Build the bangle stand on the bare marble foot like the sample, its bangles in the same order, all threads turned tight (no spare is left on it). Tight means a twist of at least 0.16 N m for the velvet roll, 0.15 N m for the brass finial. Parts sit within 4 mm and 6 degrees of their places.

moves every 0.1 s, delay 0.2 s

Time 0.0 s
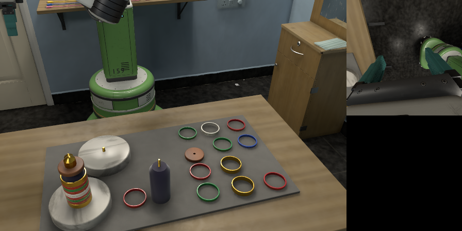C535 R370595510487599506464490593094e455570491

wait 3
Re501499500
Re501498499
hold
R500501500e502497499
Re502497499
hold
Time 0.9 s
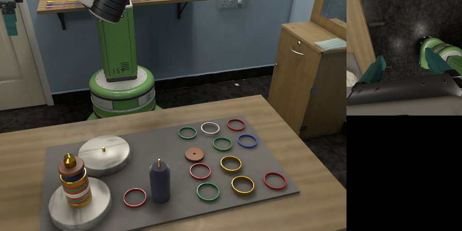C535 R370595510487599506464490593094e456569491

Re502496499
Re503493499
Re503492499
hold
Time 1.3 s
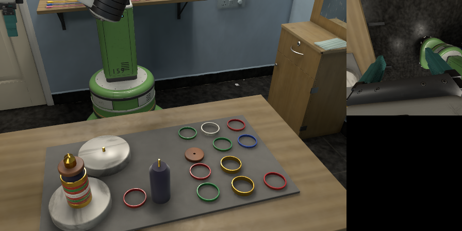C535 R370595510487599506464490593094e457567491

Re502495500
Re502494500
Re503492500
Re503494500
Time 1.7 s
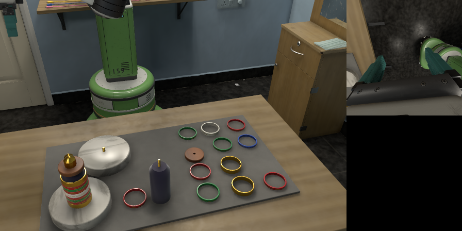C535 R370596510487599506464490593094e457566490

Re502493501
Re502494501
Re503493501
Re502492502
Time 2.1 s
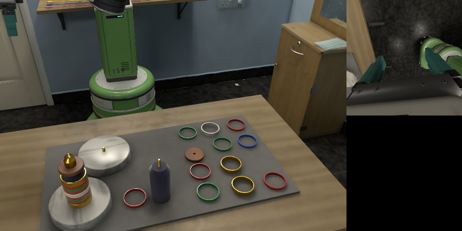C535 R370595510487599506464490593094e458562491

Re503492502
Re503493502
Re502493502
Re502493502
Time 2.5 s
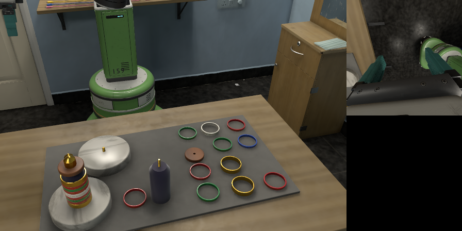C535 R370595510487599506464490593094e460558491

Re502493502
Re502493502
Re502494502
Re502494502
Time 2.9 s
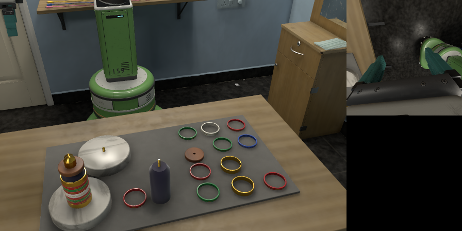C535 R370596510487599506464490593094e460555492

Re502494503
Re502493503
R500499500e502492503
Re501494503
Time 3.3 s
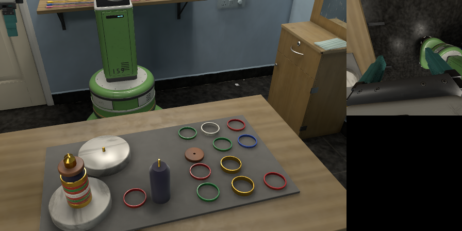C535 R370596510487599506464490593094e461554493

hold
Re501497501
R500499501
Re500497501
